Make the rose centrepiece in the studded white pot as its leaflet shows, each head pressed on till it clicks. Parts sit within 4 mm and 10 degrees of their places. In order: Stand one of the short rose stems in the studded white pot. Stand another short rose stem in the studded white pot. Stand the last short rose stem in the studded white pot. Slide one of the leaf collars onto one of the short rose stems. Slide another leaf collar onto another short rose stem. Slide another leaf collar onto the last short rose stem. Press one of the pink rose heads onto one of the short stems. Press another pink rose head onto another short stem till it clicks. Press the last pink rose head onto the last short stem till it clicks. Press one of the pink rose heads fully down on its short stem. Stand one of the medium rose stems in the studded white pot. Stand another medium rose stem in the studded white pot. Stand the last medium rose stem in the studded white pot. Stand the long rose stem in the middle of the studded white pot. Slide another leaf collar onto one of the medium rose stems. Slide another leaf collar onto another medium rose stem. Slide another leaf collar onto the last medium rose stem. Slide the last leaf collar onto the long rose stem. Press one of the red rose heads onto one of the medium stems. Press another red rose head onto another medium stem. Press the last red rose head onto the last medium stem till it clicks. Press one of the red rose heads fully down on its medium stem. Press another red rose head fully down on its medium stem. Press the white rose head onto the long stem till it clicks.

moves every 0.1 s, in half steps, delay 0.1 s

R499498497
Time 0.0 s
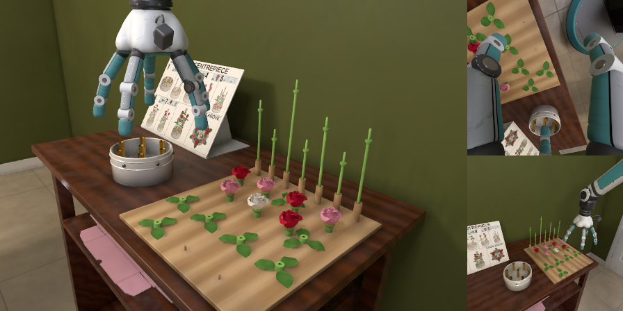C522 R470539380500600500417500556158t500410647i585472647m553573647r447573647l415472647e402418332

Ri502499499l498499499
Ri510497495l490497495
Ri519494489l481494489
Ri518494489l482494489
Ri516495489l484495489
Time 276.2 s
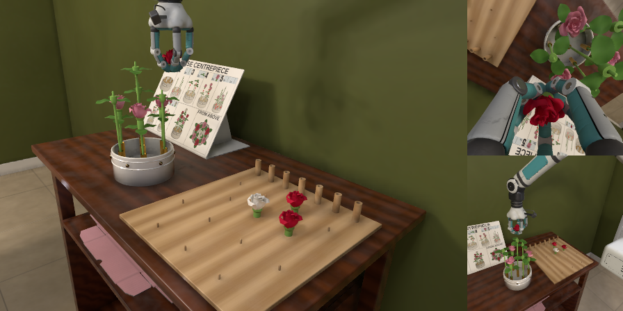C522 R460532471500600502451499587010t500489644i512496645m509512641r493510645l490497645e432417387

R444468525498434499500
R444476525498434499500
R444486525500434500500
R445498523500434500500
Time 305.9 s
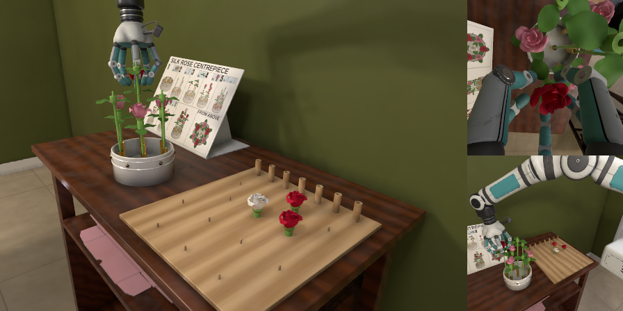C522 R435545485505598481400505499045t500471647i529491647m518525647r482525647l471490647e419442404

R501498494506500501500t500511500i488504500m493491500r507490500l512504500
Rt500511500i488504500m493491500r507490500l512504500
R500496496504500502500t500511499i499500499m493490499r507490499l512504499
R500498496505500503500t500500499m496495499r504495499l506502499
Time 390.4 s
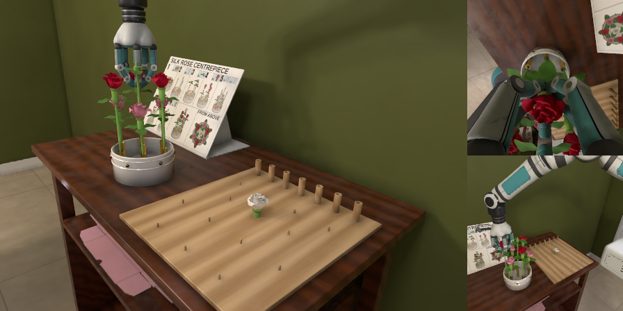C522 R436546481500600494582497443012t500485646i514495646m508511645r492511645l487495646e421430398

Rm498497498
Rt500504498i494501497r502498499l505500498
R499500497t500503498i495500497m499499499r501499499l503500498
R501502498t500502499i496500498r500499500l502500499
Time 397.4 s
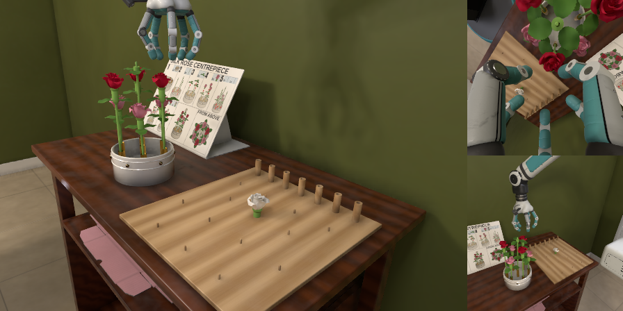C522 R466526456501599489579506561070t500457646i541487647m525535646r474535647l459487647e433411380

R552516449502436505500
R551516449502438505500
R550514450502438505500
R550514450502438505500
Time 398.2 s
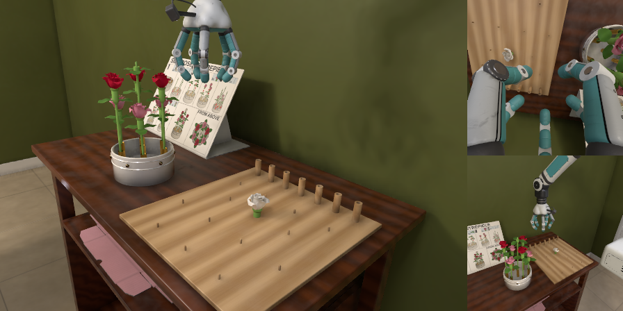C522 R489534435500600494494506600070t500457646i541487647m525535646r474535647l459487647e444408372

R550528450503440504500
R549534452504440502500
R549542452504440502500
R549550452502440501500
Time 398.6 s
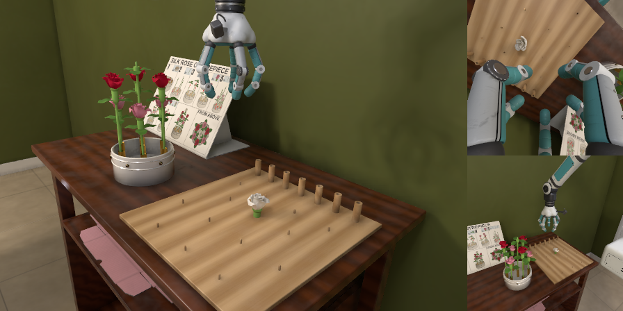C522 R499540426500600496454504589070t500457646i541487647m525535646r474535647l459487647e449410370

R549562452502440501500
R546578453504440502500
R542598458504446500500
R535612463503456499500
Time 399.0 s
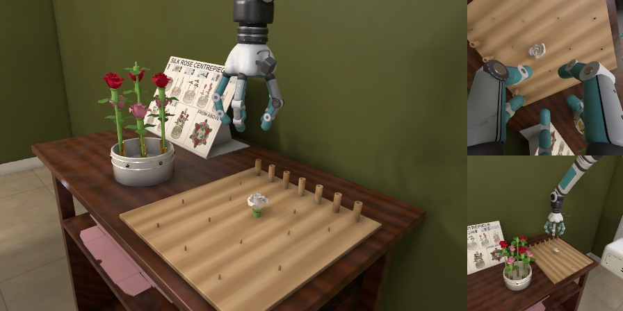C522 R510554416499600498419501559070t500457646i541487647m525535646r474535647l459487647e459418369

R523614473503470499500
R514606484501482498500
R506580492501492498500
R499552497
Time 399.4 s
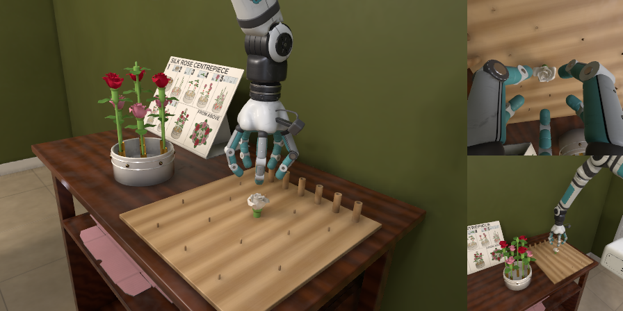C522 R516582410499600499407500537070t500457646i541487647m525535646r474535647l459487647e471437373

R498524499
hold
hold
hold
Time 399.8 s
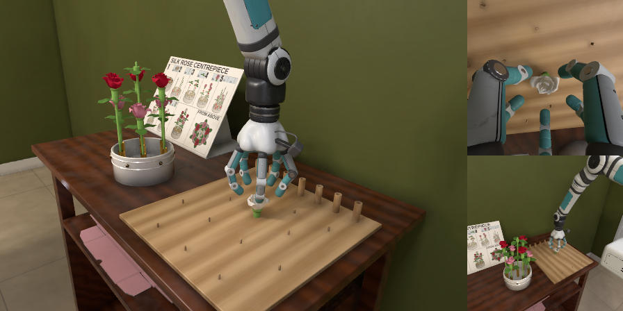C522 R516586410500600499407500537070t500457646i541487647m525535646r474535647l459487647e471440374

hold
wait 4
R499514497t500503500i496501500m498498500r502497500l503501500
R499534497502498501500t500507500i493502500m496495500r504494500l507502500
R499548497t500509500i490503500m494492500r506492500l509503500
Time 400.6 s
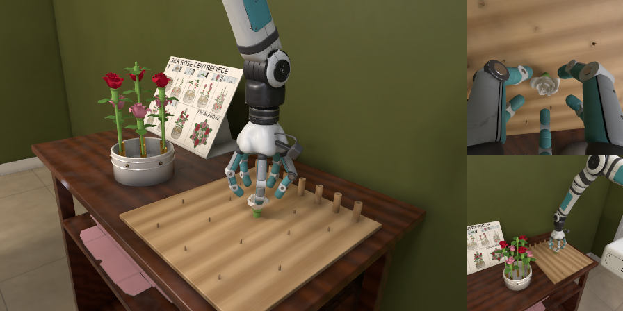C522 R516589411500600500407500536067t500459646i539487647m524534646r475533647l461487647e472441374

R499550497t500510500i489503500m494491500r507491500l511503500
R499544497501500498500t500511500i489504500m493490500r507491500l511503500
R498534499t500511500i489504500m493490500r507491500l511504500
R496518498t500511500i489504500m493490500r507490500l511504500
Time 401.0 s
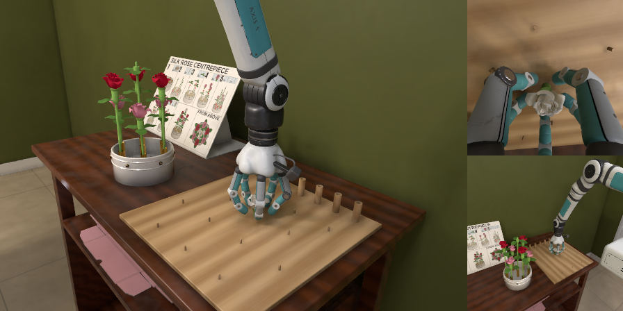C522 R516599410500600500407500536041t500472647i527491647m517523647r483523647l473491647e474450375

Rt500511500i489504500m493490500r507490500l512504500
Rt500511500i489503500m493490500r507490500l512504500
R501498498t500504498i492502497m496494497r505494497l507502497
Rt500515492i478507487m487482487r513482487l521507487
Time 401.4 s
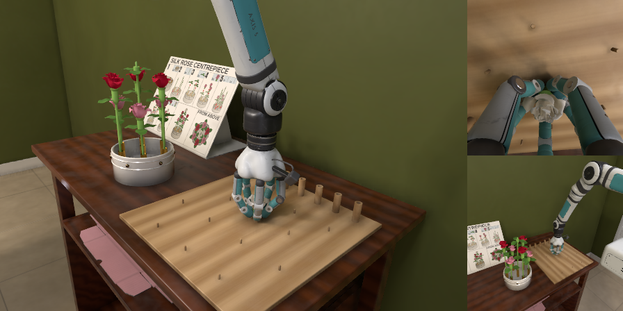C522 R516601411500600500407500536015t500485647i515495647m509513647r491512648l486495647e474452376

Rt500524483i467511473m480472473r520472473l532510473
Rt500529478i462513464m476468465r523468465l538512465
Rr523468464
Ri462513464r523468465
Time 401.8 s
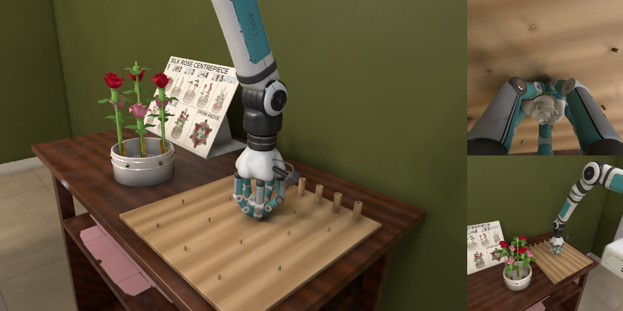C522 R516601411500600500407500536009t500488645i512496645m508510645r493510645l489496645e474452376

hold
Rl537511465
hold
R499496497
R499484497
R499470497
R496454500
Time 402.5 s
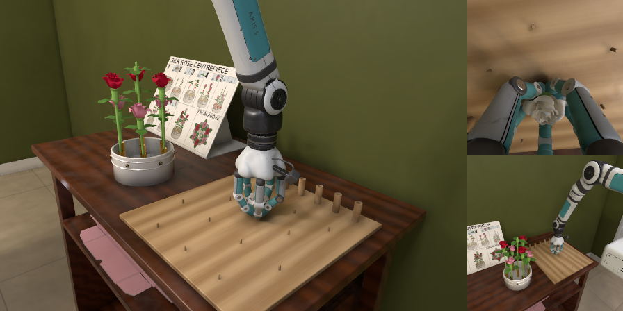C522 R516599411500600500407500536009t500488645i511496645m508510645r493510645l489496645e473449375

R491438505500502500500
R478414514500506500500
R461398526499508502500
R445394536499510502500
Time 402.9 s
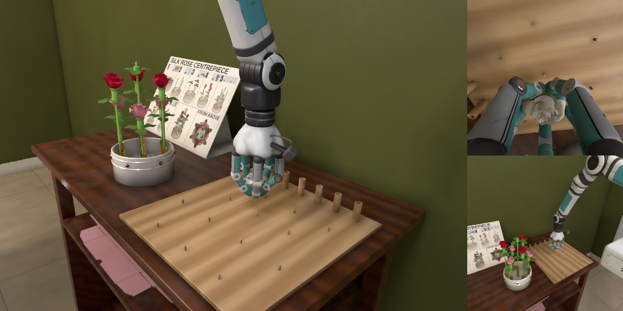C522 R513586412500600500407500538009t500488645i511496645m508510645r493510645l489496645e470439375

R432398546499512502500
R424404553500514500500
R420412558500516500500
R416418558499518502500
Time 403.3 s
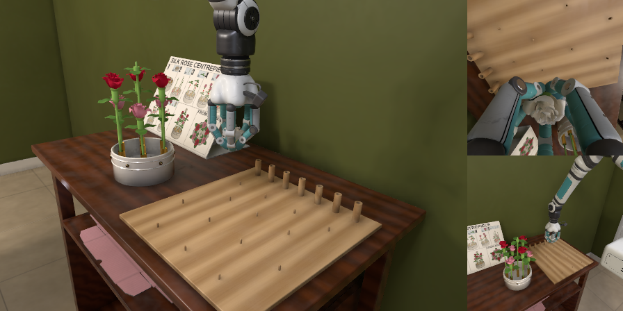C522 R499564422501600500411501546008t500488645i511496645m508510645r493510645l489496645e456421375

R413420559499518502500
R412422560499518502500
R411424562501518503500
R411426562501518503500
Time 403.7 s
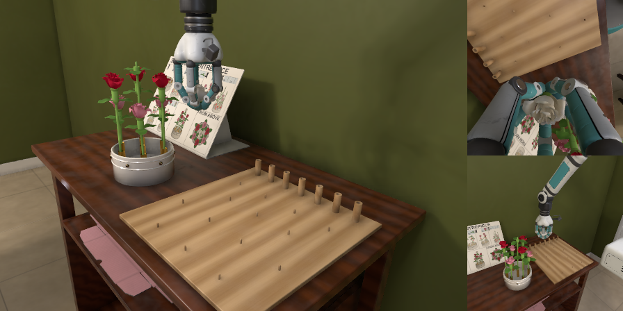C522 R480546436501600499418501558008t500488645i511496645m508510645r493510645l489496645e442410376

R411426562499518502500
R411426562500518500500
R409432561502518501500
R412444560501516503500
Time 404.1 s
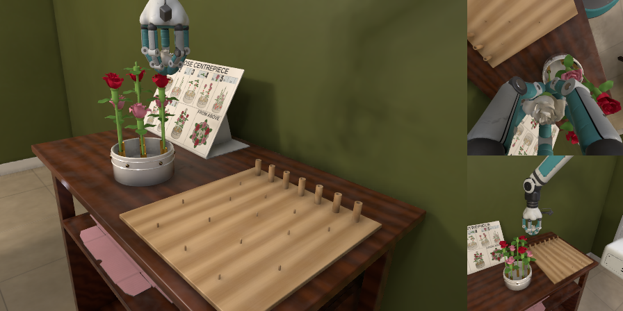C522 R457528452501600500429501570008t500488645i511496645m508510645r493510645l489496645e427404376

R421460556499516502500
R444488540499512502500
R468512520502506501500
R486514507502502501500
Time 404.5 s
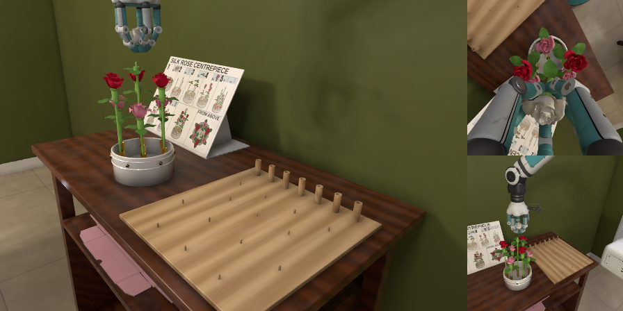C522 R443522463500600499436501577008t500488645i511496645m508510645r493510645l489496645e422405379

Rt500528478i462513463m476470466r522468465l537510466
hold
hold
hold
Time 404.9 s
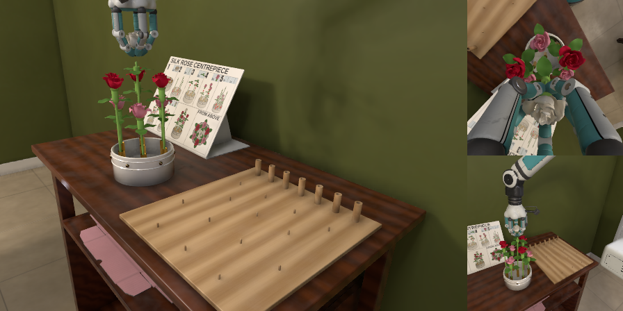C522 R441524464500600500437500577008t500488645i511497645m507510645r492510645l489496645e421406380

hold
hold
R501498494m478469466l537512466
hold
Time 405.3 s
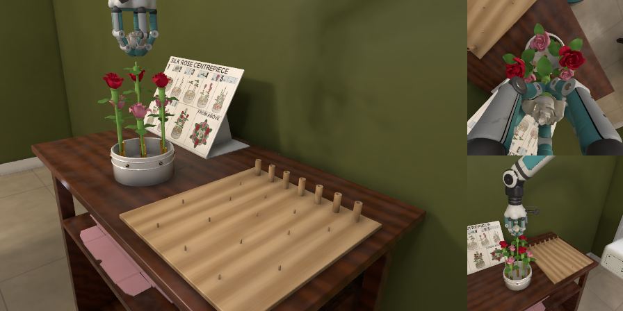C522 R441524464500600500437500577008t500488645i511497645m507510645r492509645l489496645e421406380

hold
R501496498
R501498498
R499508497
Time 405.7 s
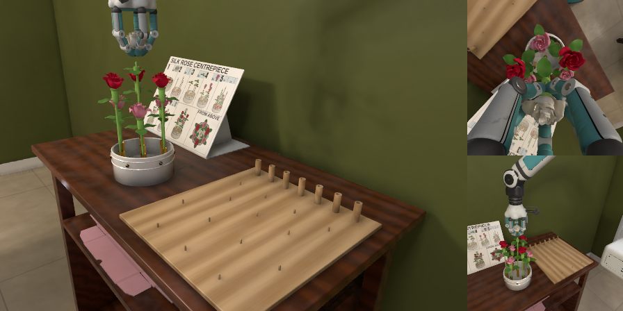C522 R441524464500600500437500577008t500488645i511497645m507510645r492509645l489496645e421406380

R497518496
R497520496
R499516497
R501512503
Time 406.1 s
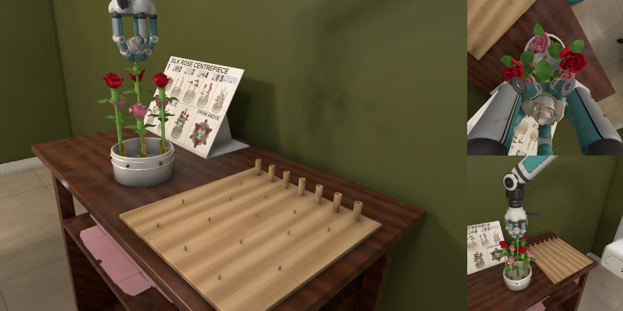C522 R441528464500600499437500577008t500488645i511497645m507510645r492509645l489496645e422408382

R498510508
R499508506
R499508502
hold
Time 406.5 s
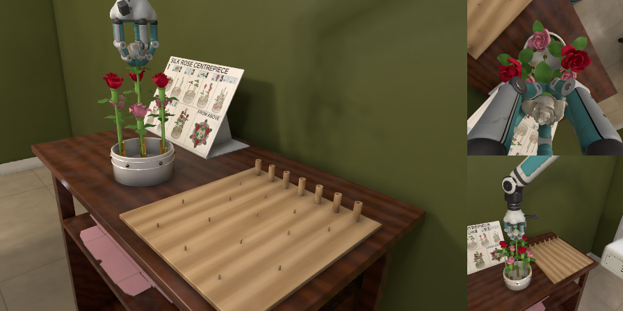C522 R441530466500600500437500577008t500488645i511497645m507510645r492509645l489496645e422410383

hold
R500510496i462512463l536513466
R500516496
R498518495500500500500
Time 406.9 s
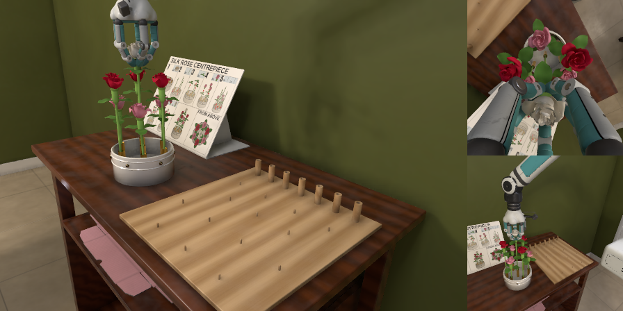C522 R441530466500600500437500577008t500488644i511497645m507510645r492510645l488497645e422410384

R499520493m477468465r524468464l537512464
hold
hold
R501512494
